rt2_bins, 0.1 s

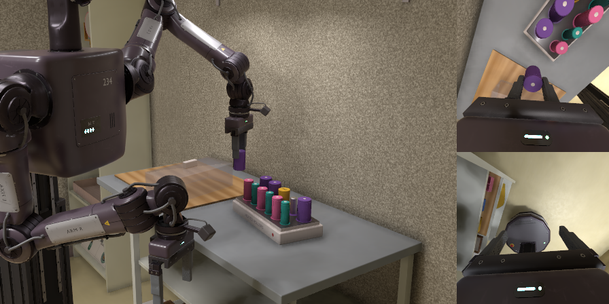R 377 -92 39, 0 0 -100, 0 -100 0, 110. L 250 546 169, -1 0 -100, -5 -100 0, 37. Base. Camera 917 -984 605, -40 88 -25, 91 42 0

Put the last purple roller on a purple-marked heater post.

0 128 128 128 128 128 128 0 145 119 129 128 128 128 190 128 128 128
